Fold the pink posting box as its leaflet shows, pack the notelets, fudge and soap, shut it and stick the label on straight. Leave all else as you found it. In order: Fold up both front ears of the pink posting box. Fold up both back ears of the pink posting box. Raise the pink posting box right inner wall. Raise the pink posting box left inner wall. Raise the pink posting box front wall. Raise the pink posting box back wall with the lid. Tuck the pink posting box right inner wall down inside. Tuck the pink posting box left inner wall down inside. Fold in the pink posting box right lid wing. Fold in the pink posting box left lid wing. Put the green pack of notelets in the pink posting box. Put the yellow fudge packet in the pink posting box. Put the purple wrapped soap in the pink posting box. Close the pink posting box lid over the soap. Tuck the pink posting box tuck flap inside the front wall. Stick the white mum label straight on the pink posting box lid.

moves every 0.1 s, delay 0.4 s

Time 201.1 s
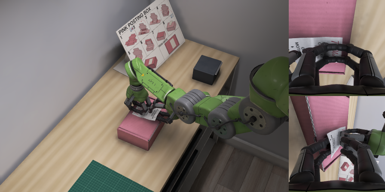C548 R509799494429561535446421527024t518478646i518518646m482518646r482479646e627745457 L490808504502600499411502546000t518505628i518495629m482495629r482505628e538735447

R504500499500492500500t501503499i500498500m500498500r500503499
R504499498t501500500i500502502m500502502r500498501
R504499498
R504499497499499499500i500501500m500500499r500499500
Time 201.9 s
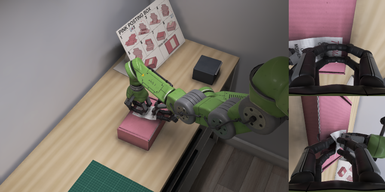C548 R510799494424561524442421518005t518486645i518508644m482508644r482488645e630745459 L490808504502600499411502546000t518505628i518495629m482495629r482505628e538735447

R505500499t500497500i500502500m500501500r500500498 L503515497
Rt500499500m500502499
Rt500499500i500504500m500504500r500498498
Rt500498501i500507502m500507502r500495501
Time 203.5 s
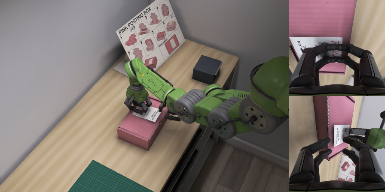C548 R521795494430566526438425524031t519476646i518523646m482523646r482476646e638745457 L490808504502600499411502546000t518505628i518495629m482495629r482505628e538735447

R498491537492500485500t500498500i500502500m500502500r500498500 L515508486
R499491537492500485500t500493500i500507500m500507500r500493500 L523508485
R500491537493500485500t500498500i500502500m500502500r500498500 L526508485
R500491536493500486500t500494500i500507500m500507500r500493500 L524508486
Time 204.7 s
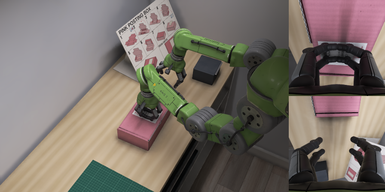C548 R524788534482598509413480545072t519456646i518544646m482544646r482456647e601712488 L502808495502600500411502545000t518505628i518496629m482495629r482506629e550746434

L496507514
L486506512
L480506510
L479506510
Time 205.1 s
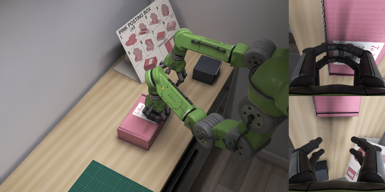C548 R525787533481598510413479544073t519455646i518545646m482545646r482455646e601713488 L510808492503600499411503545000t518505628i518496629m482495629r482505629e555748431

L479506509
L479506508
L479506508
L479506508
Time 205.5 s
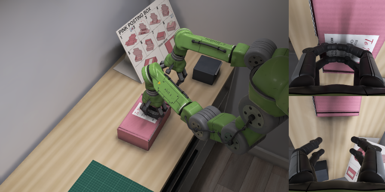C548 R525787533481598510413479544074t519455646i518545646m482545646r482455646e601713488 L506808498503600499411503546000t518505628i518495629m482495629r482505629e550744437

R500500500 L479506508
L483506507
L491507503
L498507499
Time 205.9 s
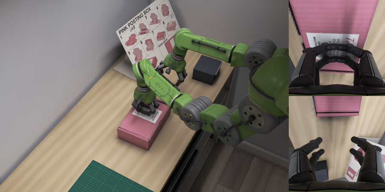C548 R525787533481598510413479544074t519455646i518545646m482545646r482455646e601713488 L497808503503600499411503546000t518505628i518495629m482495629r482505629e543739443

hold
hold
hold
hold
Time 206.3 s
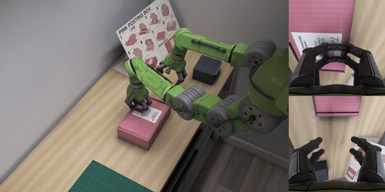C548 R525787533481598510413479544074t519455646i518545646m482545646r482455646e601713488 L490808506503600499411503546000t518505628i518495629m482495629r482505629e537732449

R499500500
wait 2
R500501500
hold
L501506497
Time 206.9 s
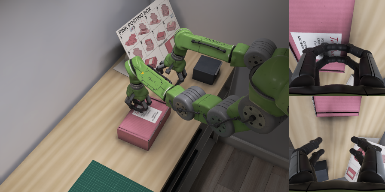C548 R525787533481598510413479544074t519455646i518545646m482545646r482455646e601712488 L490807506503600499411503546000t518505628i518495629m482495629r482505629e537733448

L501494495
L502480492i500525480
L500470483t500488492i500520485m500520485r500480486
L498470469t500496498i500508495m500508495r500491495e505511480
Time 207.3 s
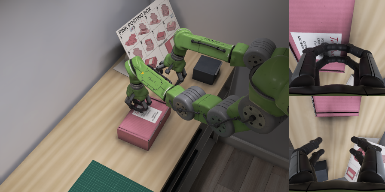C548 R524787534481598510413479544074t519455646i518545646m482545646r482455646e601712488 L490807506503600499411503546000t518505628i518495629m482495629r482505629e537733448

L496477455t500506502i500494501m500494501r500505501
L494483448t500503502i500496501m500496501r500504501
L492487445t500508501i500491501m500492501r500509501
L491489445t500502501i500497501m500497501r500503501
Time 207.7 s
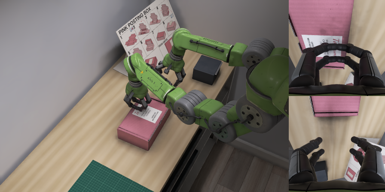C548 R523788534482598509413479544074t519455646i518545646m482545646r482455646e601712488 L489800501503600499411503546000t518505629i518496629m482495630r482505629e539735445

L490489446t500506500i500493500m500493500r500507500
L491488445t500501500i500498500m500498500r500501500
L491487445t500506500i500493500m500493500r500506500
L492488447t500507500i500493500m500493500r500507500
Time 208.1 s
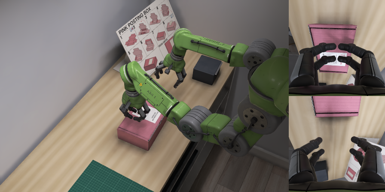C548 R524787533481598509413479544074t519455646i518545646m482545646r482455646e601713488 L487793480503600499411503546006t518512631i518489631m482489631r482511630e542741432

L495492464
L499496485
hold
L501499500
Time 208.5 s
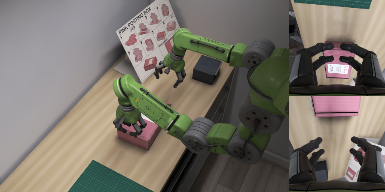C548 R524787534481598509413479544074t519455646i518545646m482545646r482455646e601713488 L482788458503600499411503546016t518516631i518484631m482484631r482516631e545743421

hold
L502499499
hold
hold
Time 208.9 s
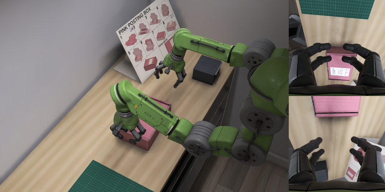C548 R524787534481598509413479544074t519455646i518545646m482545646r482455646e601713488 L481787452504600499411504546026t518521631i518479631m482479631r482521631e545743417

hold
hold
hold
hold
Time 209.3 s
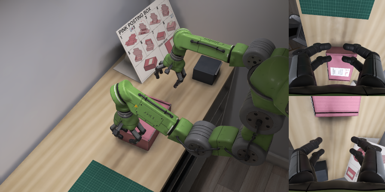C548 R524787534481598509413479544074t519455646i518545646m482545646r482455646e601713488 L481787451504600498411504546026t518521631i518479631m482479631r482521631e545743417

hold
hold
hold
hold
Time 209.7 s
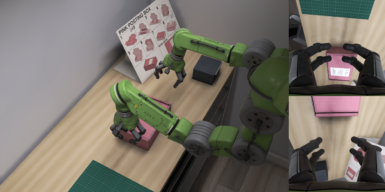C548 R524788534481598509413479544074t519455646i518545646m482545646r482455646e601713488 L481787452504600498411504546026t518521631i518479631m482479631r482521631e545743417

hold
hold
hold
hold
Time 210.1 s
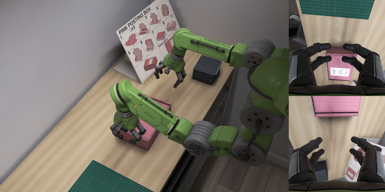C548 R524787534481598509413479544074t519455646i518545646m482545646r482455646e601713488 L481787451504600498411504546026t518521631i518479631m482479631r482521631e545743417

done
